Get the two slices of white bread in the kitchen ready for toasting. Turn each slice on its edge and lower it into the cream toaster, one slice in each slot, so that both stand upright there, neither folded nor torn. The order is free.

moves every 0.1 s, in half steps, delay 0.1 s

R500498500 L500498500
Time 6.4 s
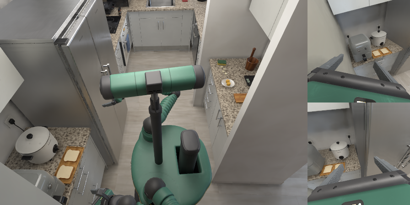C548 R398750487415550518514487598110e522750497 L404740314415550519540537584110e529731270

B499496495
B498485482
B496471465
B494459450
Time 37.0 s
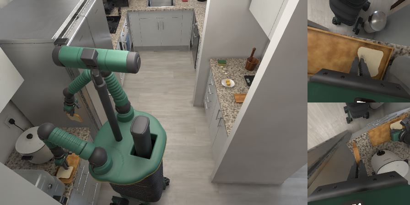C548 R327784479472596508473500404006e414679480 L311858405499599484491484402008e339719399

L503492501496500500500
L501482502494500501500e506494506
L501474502
L502466499
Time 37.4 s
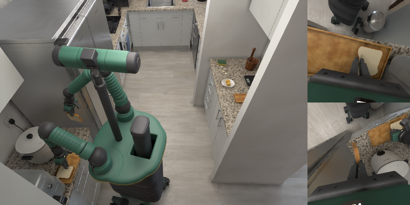C548 R327784479472596508473500404006e414679480 L311855406498598481491481402008e340717399

L502460499
L504456498504500500500
L503452501512500498500
L502450499520500498500
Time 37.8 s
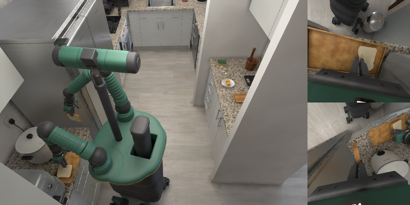C548 R327784479472596508473500404006e414679480 L311848406498599484491484402007e342712397

L502452499528500496500
L503456496532500496500
L503462496535500497500
L501470502533500498500
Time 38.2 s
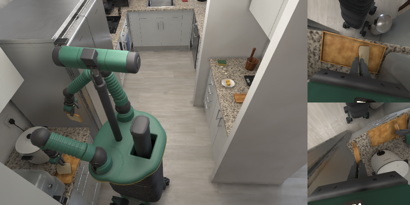C548 R327784479472596508473500404006e414679480 L311839406500600503491503400007e345705380

L502478520524500498500
L505488538512500498500
L507494551508500498500
L507496553506500499500
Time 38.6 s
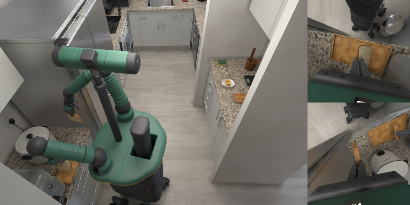C548 R327784479472596508473500404006e414679480 L311835410502598518491518402007e346704368

L507498551507500501500
L507498551507500501500
L506496549507500501500
L506496549506500499500
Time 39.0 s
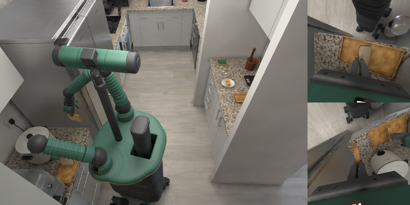C548 R327784479472596508473500404006e414679480 L312835421502597522491523403007e344706371

L508500548508500498500
L506504545509500500500
L505508525512500500500
L503510505515500499500
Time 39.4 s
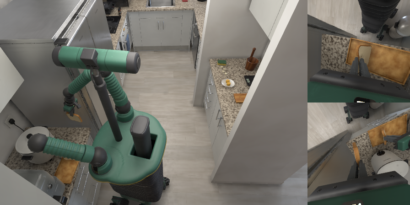C548 R327784479472596508473500404006e414679480 L313836431503596528491528404007e342708374

L501508486
L500506475505500502500
L499504464501500502500
L499504457497500499500
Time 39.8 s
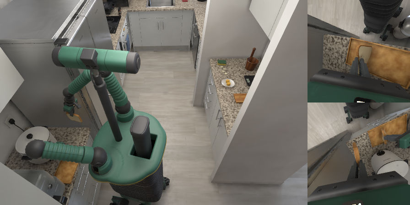C548 R327784479472596508473500404006e414679480 L313839426503594534491534406007e340712366

L497502454496500500500e504502475
L499502457494500501500e505500479
L499500473e502500487
L501498490e501500497
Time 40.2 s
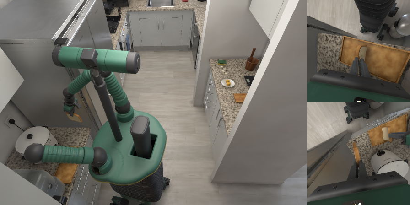C548 R327784479472596508473500404006e414679480 L312840419503595531491531405007e341712362

hold
hold
hold
hold
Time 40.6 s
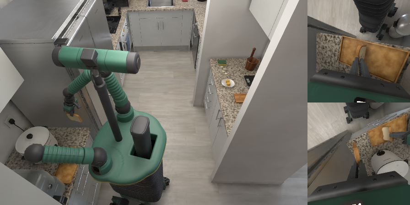C548 R327784479472596508473500404006e414679480 L312840418503595531491531405007e341712362

hold
L502496492
L501496486500500500521
L502498495
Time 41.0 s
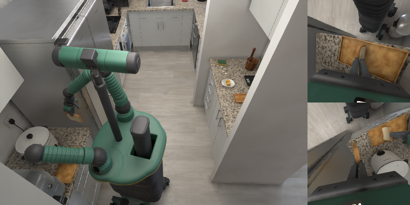C548 R327784479472596508473500404006e414679480 L312839417503595531491531405016e342712361

L503502510497500504500
L503504514491498512500
L502502512483496519500
L502500512479496523500
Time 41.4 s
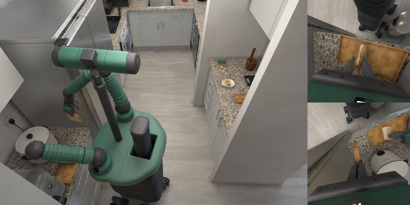C548 R327784479472596508473500404006e414679480 L312841418496597525490524404028e343708371

L502496512478496526495
L503494514478496526500
L501492515478496526500
L500492512481496524495
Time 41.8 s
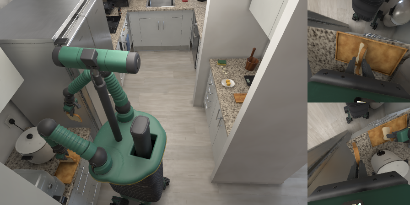C548 R327784479472596508473500404006e414679480 L312841420480597512490510401023e349702394

L499492507486498519500
L499494503491498512495
hold
L501498497498500501496
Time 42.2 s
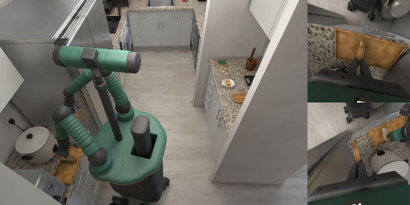C548 R327784480472596508473500404006e414679480 L312840422469595503491500400013e362702416

hold
L501498497500500500497
hold
L504498498500500500504
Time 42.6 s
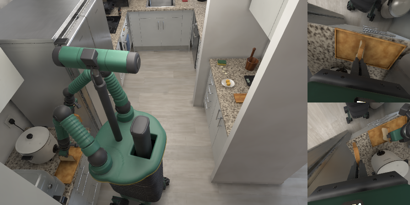C548 R327784479472596508473500404006e414679480 L311840422469595503491500400004e362702416

hold
L502498499500500500497
L502498499
L504498498500500500505
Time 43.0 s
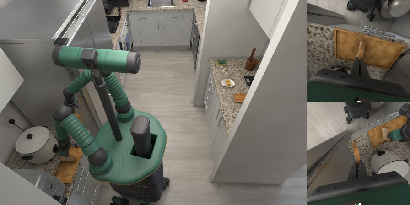C548 R327784479472596508473500404006e414679480 L312840422469595503491500400003e362702416

hold
hold
hold
hold
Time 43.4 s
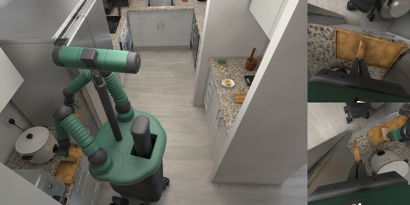C548 R327784479472596508473500404006e414679480 L312840422469595503491500400006e362702416

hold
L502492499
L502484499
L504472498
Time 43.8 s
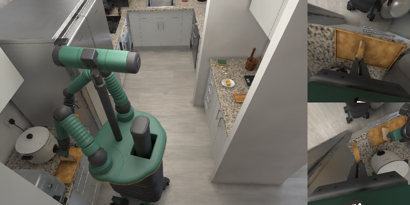C548 R327784479472596508473500404006e414679480 L312839422469595503491500400006e362701415

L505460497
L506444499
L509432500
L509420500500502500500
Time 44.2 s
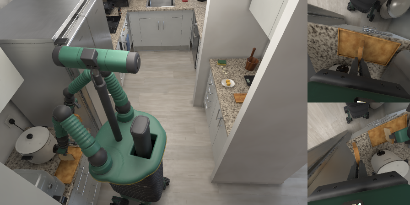C548 R327784479472596508473500404006e414679480 L312830422469595503491500400008e366696411

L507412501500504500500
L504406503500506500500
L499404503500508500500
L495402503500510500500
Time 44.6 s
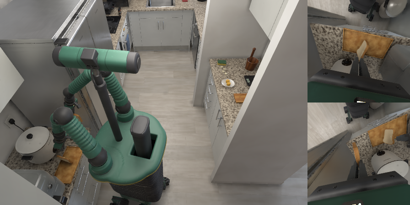C548 R327784479472596508473500404006e414679480 L313812422469595504487500401006e375686399

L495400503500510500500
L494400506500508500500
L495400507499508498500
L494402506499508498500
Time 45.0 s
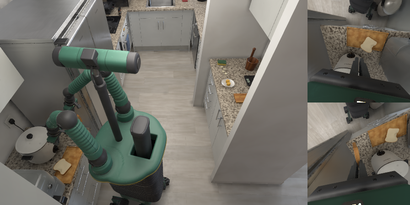C548 R327784479472596508473500404006e414679480 L312792423469595506481500402006e386680388

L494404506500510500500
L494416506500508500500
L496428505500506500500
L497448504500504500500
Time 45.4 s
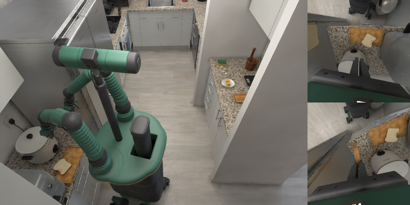C548 R327784479472596508473500404006e414679480 L310772425470595508474500403006e394678383

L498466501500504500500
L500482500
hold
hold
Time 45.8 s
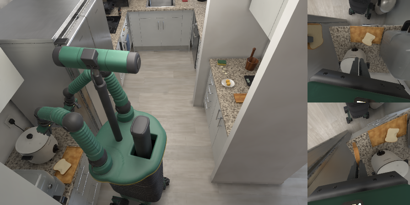C548 R327784479472596508473500404006e414679480 L310767425470595508473500404006e395677383

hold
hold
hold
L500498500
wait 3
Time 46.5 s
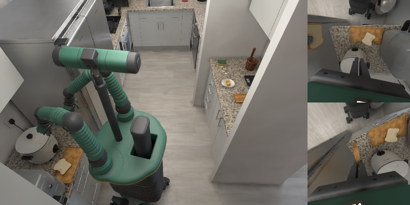C548 R327784479472596508473500404006e414679480 L310767425470595508473500404006e395678383

L504508498499500498524
L504522495498502496500
L505542493495504496500
L506560490493506495500
L507580487491508491500
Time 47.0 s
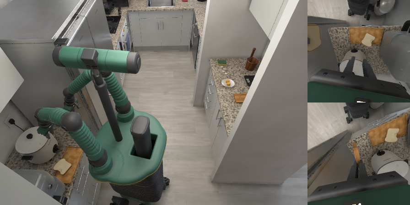C548 R327784479472596508473500404006e414679480 L310774424473596506471498404030e391678385

L506594485488508491500
L506602483487508489500
L507602484487508489500
L507602484488510491500
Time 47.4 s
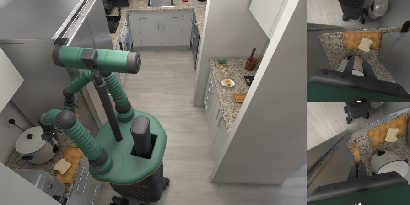C548 R327784479472596508473500404006e414679480 L311794421480598499465492407030e378683391

L507600484488510491500
L509600484490510490500
L507598484490508490500
L504594486491508491500
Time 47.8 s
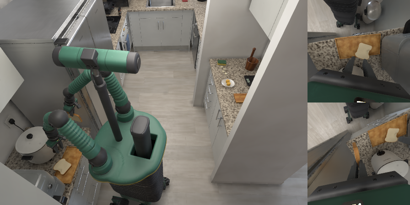C548 R327784479472596508473500404006e414679480 L312816418488599492457488410030e364692399

L500588488492506493500
L500578491494506497500
L497568495496504497500
L495554496
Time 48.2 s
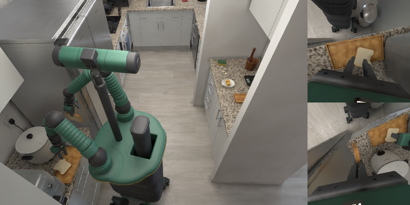C548 R327784479472596508473500404006e414679480 L312835416492599487453485413030e354703406

L495542498
L496528500
L497516499
L500506500
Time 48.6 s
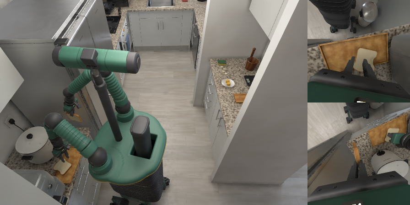C548 R327784479472596508473500404006e414679480 L310843416493599486452485413030e350708408

hold
hold
hold
hold
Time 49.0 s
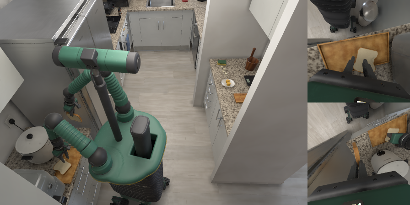C548 R327784479472596508473500404006e414679480 L310844416493599486452485413030e350708408

L504506498
L503516496
L503528496
L503538496
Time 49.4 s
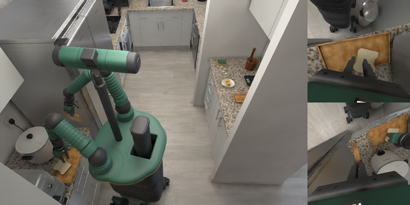C548 R327784479472596508473500404006e414679480 L310847416493599486452485413030e348711409

L501538497
L501532497
L504524498
L504518498
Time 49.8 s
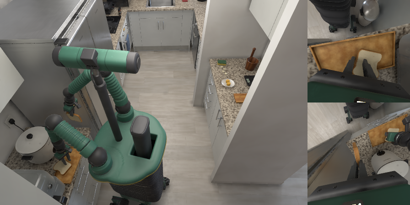C548 R327784479472596508473500404006e414679480 L310854415493599486452485413030e346716411

L501512497
L501508497500502500495
L500504496
L500500496500500500495
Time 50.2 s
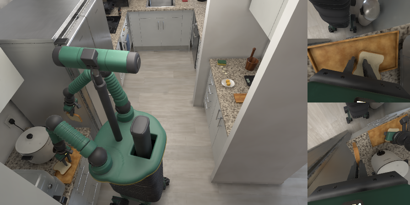C548 R327784479472596508473500404006e414679480 L310857415493599486452484414025e345718412

L499500494
L499500494501500502495
L499500494
L499500494500500500495
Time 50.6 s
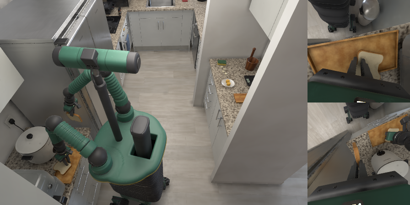C548 R327784479472596508473500404006e414679480 L310858414492599486452484414016e345719412

L499500494
L500500496500500500497
hold
hold
